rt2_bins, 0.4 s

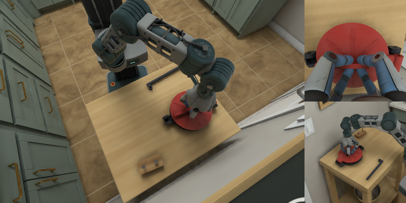R 562 317 66, 0 0 -100, 57 82 0, 18, tips 0 -19 156, 19 0 157, 0 18 156, -18 0 156. Camera 733 103 662, -37 6 -93, 22 98 -2

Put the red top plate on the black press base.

0 128 128 123 128 128 128 251 128 128 128 128 128 128 128 128 128 128 128 128
